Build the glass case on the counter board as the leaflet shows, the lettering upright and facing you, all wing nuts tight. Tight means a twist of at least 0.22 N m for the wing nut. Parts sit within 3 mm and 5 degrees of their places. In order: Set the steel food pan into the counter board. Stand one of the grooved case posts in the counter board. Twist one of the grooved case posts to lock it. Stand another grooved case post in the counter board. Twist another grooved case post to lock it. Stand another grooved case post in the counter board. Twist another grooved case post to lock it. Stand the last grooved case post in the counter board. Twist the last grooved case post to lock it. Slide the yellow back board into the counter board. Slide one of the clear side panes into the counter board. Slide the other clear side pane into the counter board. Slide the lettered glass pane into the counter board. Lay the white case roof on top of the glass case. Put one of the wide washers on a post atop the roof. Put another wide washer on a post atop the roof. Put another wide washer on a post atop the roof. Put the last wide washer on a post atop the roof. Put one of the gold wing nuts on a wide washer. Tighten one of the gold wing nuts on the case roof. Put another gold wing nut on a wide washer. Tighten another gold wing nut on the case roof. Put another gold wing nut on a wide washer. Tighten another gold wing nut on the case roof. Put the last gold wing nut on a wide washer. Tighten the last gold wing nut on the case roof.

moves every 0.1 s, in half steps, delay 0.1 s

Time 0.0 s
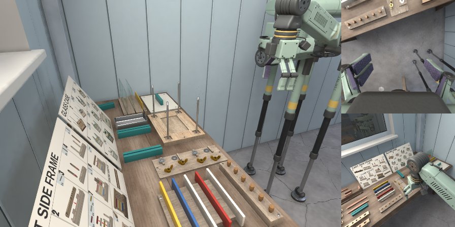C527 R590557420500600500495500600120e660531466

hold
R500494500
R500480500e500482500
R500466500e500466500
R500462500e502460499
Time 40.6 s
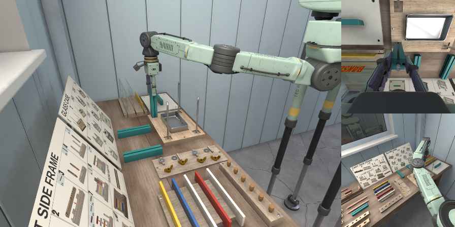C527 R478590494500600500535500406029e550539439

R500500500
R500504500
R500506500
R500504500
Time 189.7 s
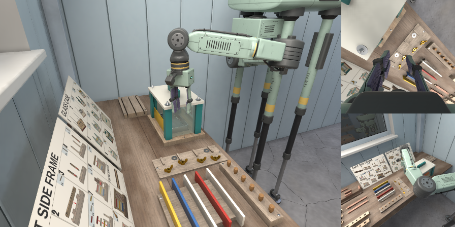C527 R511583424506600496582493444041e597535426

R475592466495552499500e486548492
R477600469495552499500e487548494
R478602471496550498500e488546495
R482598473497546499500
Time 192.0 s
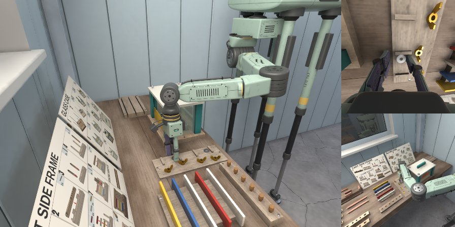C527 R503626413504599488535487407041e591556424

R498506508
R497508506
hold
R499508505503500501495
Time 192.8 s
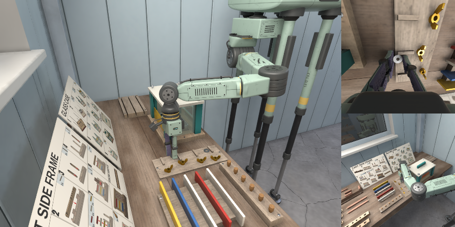C527 R503626415505599487534486407022e590556424

R499506503
R499504503
hold
R498502501
R498500501
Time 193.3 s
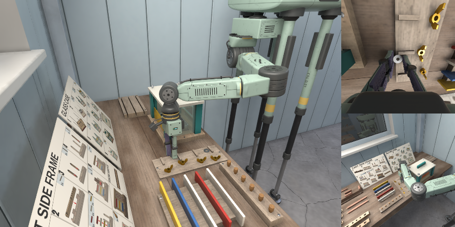C527 R503626415504599488534487407022e590556424

R500500500
R502498499
R502494499
R501488497
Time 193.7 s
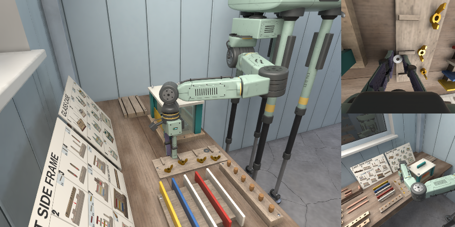C527 R503626415504599488535488407022e590556424

R501484495
R501486495
hold
hold
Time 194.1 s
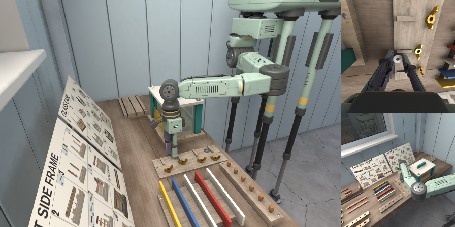C527 R503623414504599488535488407022e591555424

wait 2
R500494500500490500500
R503488498500474500500
R507490496500446500500e493496500
R511496496500418500500e496500500
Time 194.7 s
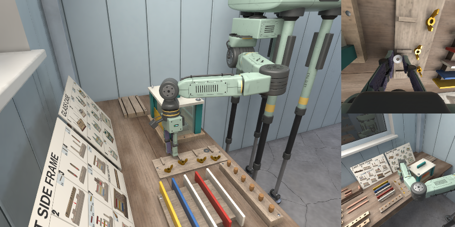C527 R503622414505599489542488410022e590555424

R511500496500402500500e496504500
R513498495500398500500e496508500
R513500495500398500500e500508500
R512498493500398500500e500508500
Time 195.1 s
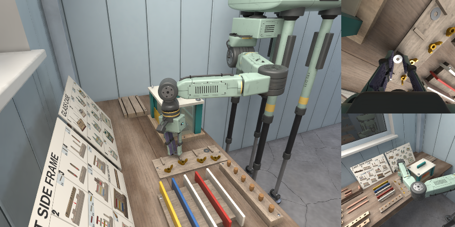C527 R506621413511599494588488455022e589555424

R510500494500400500500e507510500
R510502497500412500500e507510500
R508510498502442499500e510512501
R503514498500472500500
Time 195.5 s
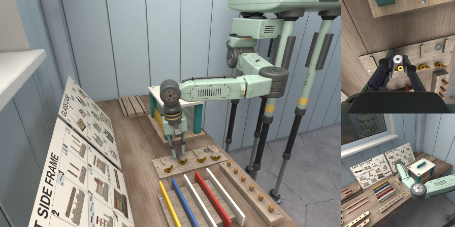C527 R508621412512599502597488522022e590557424

R500514500
R500510500
R500506500
R500502500500500500509
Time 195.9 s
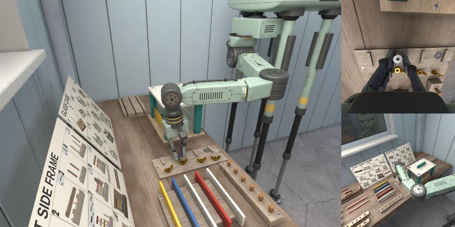C527 R508624412511599504593488534022e591559424

hold
hold
hold
R500500500499500503500
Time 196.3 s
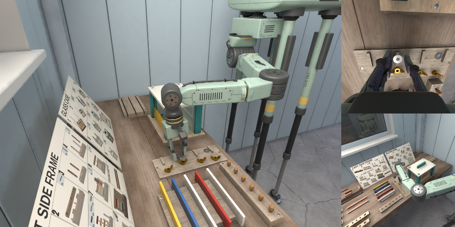C527 R508624412511599504593488534031e591559424

R500500500495500512500
R503500501492500523500
R503498501494500517500
hold
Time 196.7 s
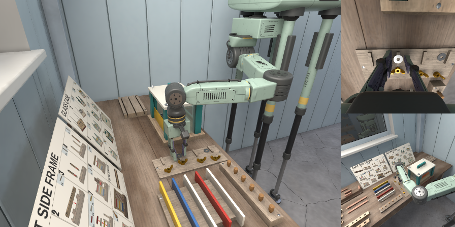C527 R509624412503600501594497534031e596561425

hold
hold
hold
hold
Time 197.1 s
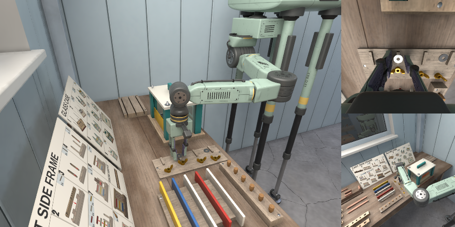C527 R509624412500600500594500535031e598561425

R501500497501500502469
hold
hold
hold
hold
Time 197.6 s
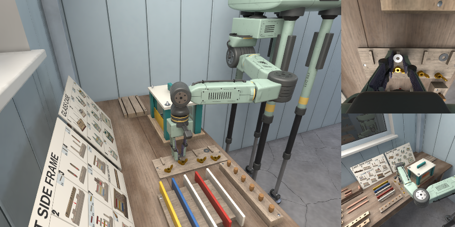C527 R509624412500600500594500535022e598561425

hold
hold
hold
hold
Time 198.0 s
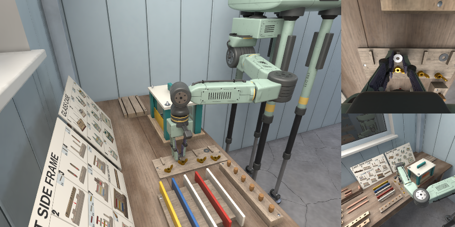C527 R509624412500600500594500535021e598561425

hold
R501478502
R500450504
R499418510e501452497
R501400518
